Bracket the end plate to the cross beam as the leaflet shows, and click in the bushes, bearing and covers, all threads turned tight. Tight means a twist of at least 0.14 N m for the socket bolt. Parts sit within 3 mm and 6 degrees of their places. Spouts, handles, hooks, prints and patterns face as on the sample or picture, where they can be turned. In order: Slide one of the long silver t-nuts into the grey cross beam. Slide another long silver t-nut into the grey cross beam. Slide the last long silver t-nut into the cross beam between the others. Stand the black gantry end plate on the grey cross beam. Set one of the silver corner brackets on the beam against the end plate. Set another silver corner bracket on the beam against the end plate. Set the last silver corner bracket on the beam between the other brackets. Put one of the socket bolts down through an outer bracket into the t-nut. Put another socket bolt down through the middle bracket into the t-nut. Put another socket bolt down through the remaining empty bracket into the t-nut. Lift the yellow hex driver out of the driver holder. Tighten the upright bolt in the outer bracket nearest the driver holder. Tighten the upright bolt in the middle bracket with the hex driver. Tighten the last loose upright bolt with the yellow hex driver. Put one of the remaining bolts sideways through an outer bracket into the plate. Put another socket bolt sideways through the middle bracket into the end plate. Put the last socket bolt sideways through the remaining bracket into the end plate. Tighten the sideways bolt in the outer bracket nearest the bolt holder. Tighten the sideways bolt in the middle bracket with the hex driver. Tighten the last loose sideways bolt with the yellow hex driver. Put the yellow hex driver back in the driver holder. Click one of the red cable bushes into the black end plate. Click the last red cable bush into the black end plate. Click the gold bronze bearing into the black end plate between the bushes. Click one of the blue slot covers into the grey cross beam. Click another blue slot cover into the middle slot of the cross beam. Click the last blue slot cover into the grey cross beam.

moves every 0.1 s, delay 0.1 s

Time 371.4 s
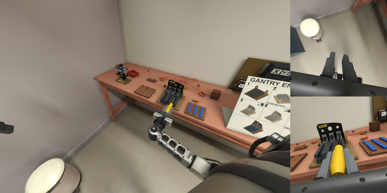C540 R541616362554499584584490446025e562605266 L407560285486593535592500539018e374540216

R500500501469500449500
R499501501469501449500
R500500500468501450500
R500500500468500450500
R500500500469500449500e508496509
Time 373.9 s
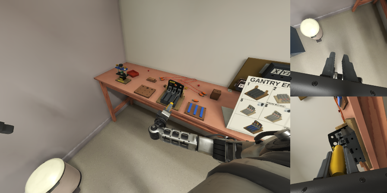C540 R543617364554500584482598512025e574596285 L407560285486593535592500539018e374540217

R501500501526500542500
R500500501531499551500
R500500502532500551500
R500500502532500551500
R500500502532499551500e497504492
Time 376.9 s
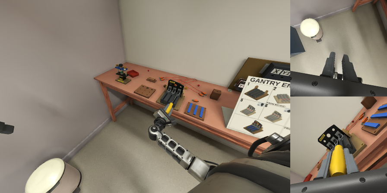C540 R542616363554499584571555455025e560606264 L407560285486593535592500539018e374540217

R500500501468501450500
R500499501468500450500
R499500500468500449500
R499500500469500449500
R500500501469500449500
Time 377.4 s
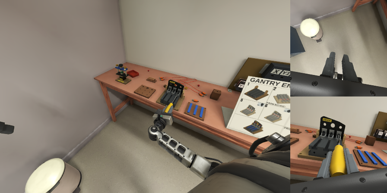C540 R541617363554499584573450453025e563605266 L407560285486593535592500539018e373540216

R500500501469500449500e507497508
R500500500468500449500
R500501500468501449500
R500501500469501450500
R500500500469500450500
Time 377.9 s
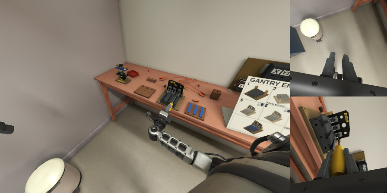C540 R541617363553500585495400502025e566604270 L407560285486593535592500539018e373540216

R500500500468500449500
R500500500468500449500e507496511
R500501500469500449500
R501500500469500449500
R501500499468500449500
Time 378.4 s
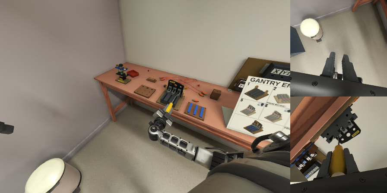C540 R541617363553500585423459549025e569602274 L407560285486593535592500539018e373540216

R500500500468500450500
R501500500469500450500
R500500500469500449500
R501499500469500449500
R500499500468501449500
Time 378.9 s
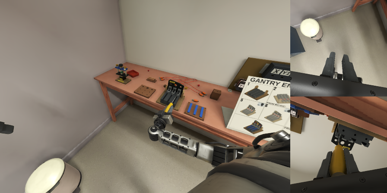C540 R541617363554500584435563542025e572599279 L407560285486593535592500539018e373540216

R500499500470501453500e504493513
R501500501481500470500
R502500503
R503500504499500498500
R503500505
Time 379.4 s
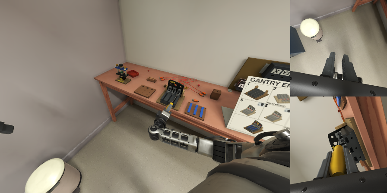C540 R542617363554500584480597513025e574597284 L407560285486593535592500539018e373540217

R502500504
hold
hold
R501500501509500515500
R501500501519499530500
R501500501523499536500
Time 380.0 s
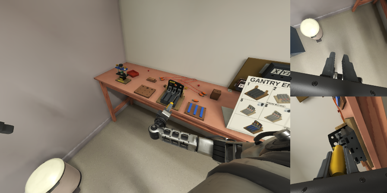C540 R543617364554500584473595517025e574597284 L407560285486593535592500539018e374540217

R500500502522500535500
R500500502517500527500
R500500502511500518500
R500500502508500514500
R500500502508500513500
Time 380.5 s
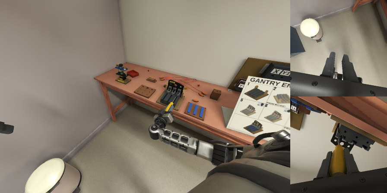C540 R543617364554500584433560543025e572599281 L407560285486593535592499539018e374540217

R501500501508499513500
R501500501507499512500
R500500502506500509500
R500500502504500507500
R500499502503500506500
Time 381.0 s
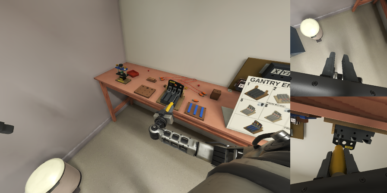C540 R543617364554500584423540550025e572600279 L407560285486593535592500539018e374540217

R501499501503499505500
R501500501503499505500
R500500502503500505500
R500500502505500508500
R500499502506500511500
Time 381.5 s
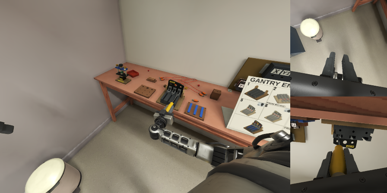C540 R543617364554500584420531551025e571600279 L407560285486593535592500539018e374540217

R500499501507499512500
R500500501508499512500
R500500502508500513500
R500499502508500513500
R500499501508499512500
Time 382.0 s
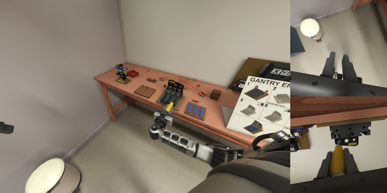C540 R543617364554500584416509554025e571600278 L407560285486593535592500539018e374540217

R500500501508499512500
R500500501508499513500
R500499502508499513500
R500499502508499513500
R500499502507499512500
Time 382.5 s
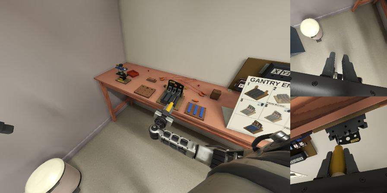C540 R543617364554500584417484553025e570601276 L407560285486593535592500539018e374540217

R500499501506499509500
R500500501504499507500
R500500501504499506500
R500500502503500505500
R500499502503500505500
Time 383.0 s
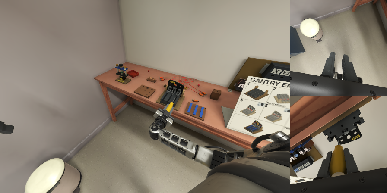C540 R543617364554500584420468551025e570601275 L407560285486593535592500539018e374540217

R500499501503499505500
R500500501503499505500
R500500501503499505500
R500500501503499505500
R500499501503499505500
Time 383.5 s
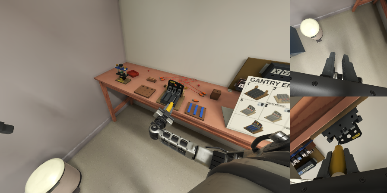C540 R543617364554500584422461549025e569602275 L407560285486593535592500539018e374540217

R500499501503499505500
R500500501504499506500
R500500501505499508500
R500499501507499511500
R500499501508499513500
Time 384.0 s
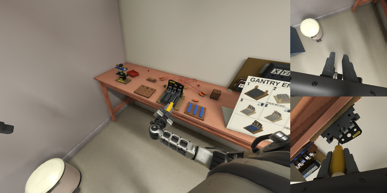C540 R543617364554500584426451547025e569602275 L407560285486593535592500539018e374540217

R500499501508499512500
R500500501506499509500
R500500501504499507500
R500499501504499506500
R500500501503499505500
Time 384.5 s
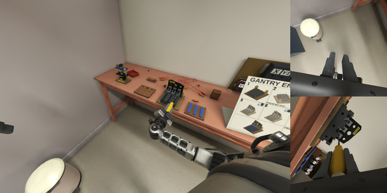C540 R543617364554500584436435541025e569602274 L407560285486593535592500539018e374540217

R500500501503499505500
R500500501504499506500
R500499501505499508500
R500499501507499511500
R500499501508499513500
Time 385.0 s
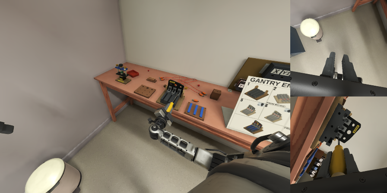C540 R543617364554500584442428537025e568603273 L407560285486593535592500539018e374540217

R500499501508499513500
R500499501509500513500
R500500500499500498500
hold
hold
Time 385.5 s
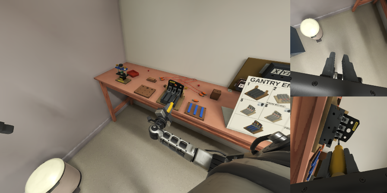C540 R542617364554500584449421533026e568603273 L407560285486593535592500539018e374540216

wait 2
R500500500502500503500
R500500500503500505500
R500500500503500505500
R500500500503500505500
hold
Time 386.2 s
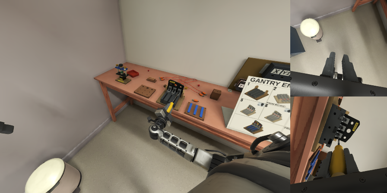C540 R542617364554500584449420532026e568603272 L407560285486593535592500539018e374540216

hold
R501500500498500497500
R500500499494500491500
R499500498494500492500
R498500496497500495500
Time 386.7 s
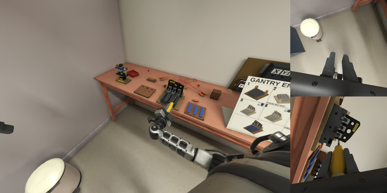C540 R542617364554500584445424535026e568603273 L407560285486593535592500539018e374540216

R497500495
R497500496499500499500
hold
R500500499
R500500499500500499500
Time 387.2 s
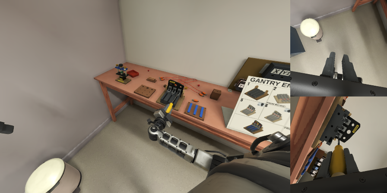C540 R541617362554500584441428537026e568603272 L407560285486593535592500539018e374540216

hold
hold
R500500499
R498499497
R495497492
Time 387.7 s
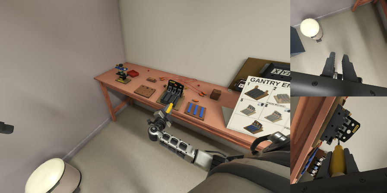C540 R541617362554500584441429537026e568603272 L407560285486593535592500539018e374540216

R492495488
R489494485500497497500
R487494485501494492500
R486497488502489485500
R485500492502484478500
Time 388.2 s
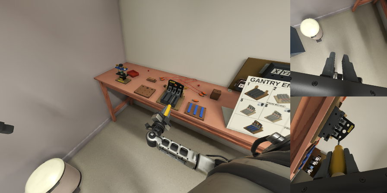C540 R536614355548495588433433533026e568603269 L407560285486593535592500539018e374540217

R485503496502479472500
R485504499502476469500
R486505502502476468500
R487504504503476467500
R489503506503477466500
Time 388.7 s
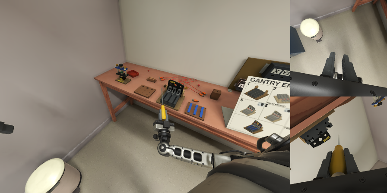C540 R528616354502478598402479497026e583597271 L407560285486593535592500539018e373540216

R491501507503478466500
R493498509504479466500
R496496511505479465500
R498492513506481464500
R500488515507482464500
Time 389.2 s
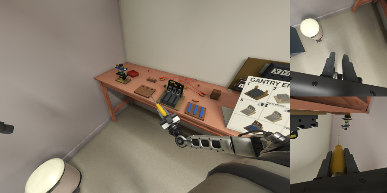C540 R524615359451487587419543461026e599581281 L407560285486593535592500539018e373540216

R502482516508483464500
R504478517508484464500
R504472515509484464500
R504467513510484464500
R505464509510485464500
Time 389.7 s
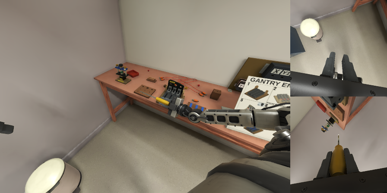C540 R526604367429518568478586454026e610557290 L407560285486593535592500539018e373540216

R504462504509485466500
R503462496508485468500
R503463491508485469500
R501466485507485470500
R500469480505485472500
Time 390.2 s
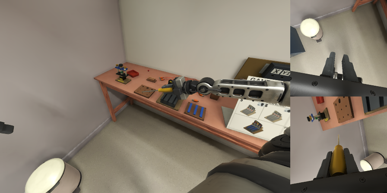C540 R528583366434552554544585473026e615538289 L407560285486593535592500539018e373540217

R499474476504485474500
R498477474503484476500
R496481472502483477500
R495484471502483477500
R495487472502483478500
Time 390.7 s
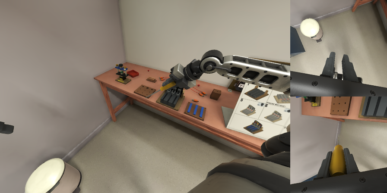C540 R527570353450576541583556497026e615535290 L407560285486593535592500539018e373540217

R494488473502484479500
R493488474502483478500
R493487475503482477500
R493488480504484478500
R494489484504487482500e471497527
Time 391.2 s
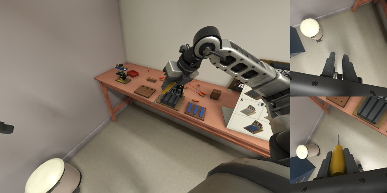C540 R524563339473590534594518528026e603545304 L407560285486593535592500539018e374540216

R496492490503491487500e480491518
R498495494502495492500e489492510
Re495496504
R499500499500499499500
hold
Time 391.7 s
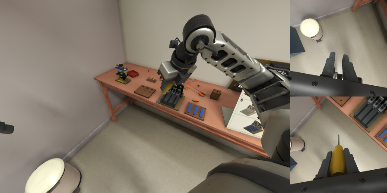C540 R522560335485592535592500539026e594543313 L407560285486593535592500539018e374540216

hold
R500494500
R500487500e498491503
R500479500e497484504
R500475500e497480504
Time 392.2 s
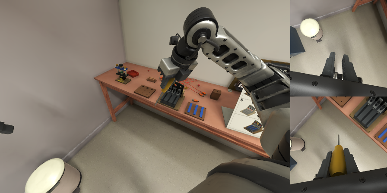C540 R522556335485593535592500540026e593541314 L407560285486593535592500539018e373540216

R500477500e496484504
R500483500e496488503
R499491500e498494502
hold
hold
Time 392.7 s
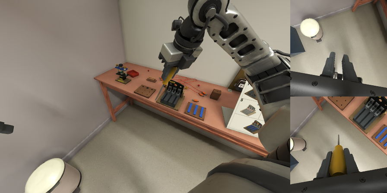C540 R522547335485593535592500540026e592534315 L407560285486593535592500539018e374540217

hold
B502500498
B507500492
B515500483
B524499474
R501501501 L500501502 B533499466
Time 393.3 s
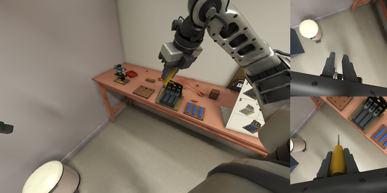C540 R522547335485592535592500540026e592534316 L407559286486593535592499539018e373540217

R501501501 B540499458
B547498451
R500500501 L500500501 B552497444
R501500501499501500500 B558497438
B562496433
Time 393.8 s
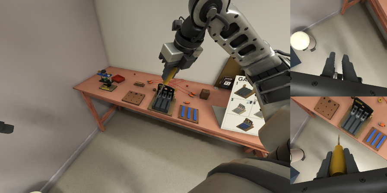C540 R522547335485592535592500540026e592534315 L407559286486593535592499539018e374540217

R500500501500500500500 L500500501 B566496429
B569495426
B571495424
B571495423
B571495423
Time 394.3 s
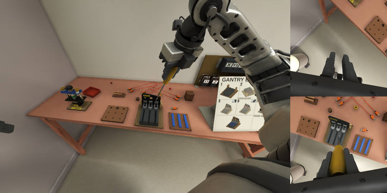C540 R522547335485593535592500539026e592534315 L407559286486593535592499539018e374540217

B570495425
B568495427
B565495430
B561496434
B556497440
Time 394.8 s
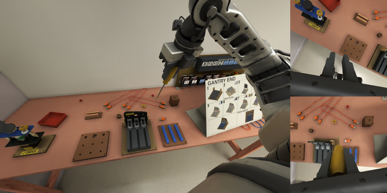C540 R522547335485593535592500539026e592534315 L407560286486593534592499539018e374540217

R500500499 B550498446
B544498453
B537498460
B529499468
B521500476
